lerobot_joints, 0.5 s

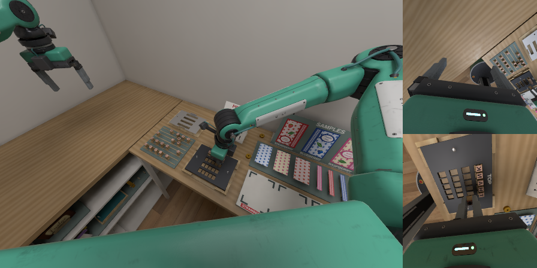R joints 105 35 -116 131 -92 69 40, 402 -120 70, 0 0 -100, 80 -59 0, 13. L joints 116 53 -104 80 104 -100 26, 644 412 299, 0 0 -100, 0 -100 0, 110. Torso joints 641. Camera 132 -9 562, 65 -8 -76, -12 -99 0
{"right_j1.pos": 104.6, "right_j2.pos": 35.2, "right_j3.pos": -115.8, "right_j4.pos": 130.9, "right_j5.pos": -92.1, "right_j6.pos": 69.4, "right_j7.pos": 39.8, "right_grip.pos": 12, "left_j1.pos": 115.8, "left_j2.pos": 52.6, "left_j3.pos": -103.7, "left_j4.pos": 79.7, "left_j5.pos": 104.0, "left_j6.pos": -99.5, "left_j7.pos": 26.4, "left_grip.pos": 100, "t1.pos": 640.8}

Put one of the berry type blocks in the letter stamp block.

{"right_j1.pos": 103.1, "right_j2.pos": 34.7, "right_j3.pos": -118.0, "right_j4.pos": 130.3, "right_j5.pos": -94.9, "right_j6.pos": 67.9, "right_j7.pos": 40.4, "right_grip.pos": 7, "left_j1.pos": 115.9, "left_j2.pos": 52.6, "left_j3.pos": -103.7, "left_j4.pos": 79.6, "left_j5.pos": 104.0, "left_j6.pos": -99.7, "left_j7.pos": 26.4, "left_grip.pos": 100, "t1.pos": 639.5}
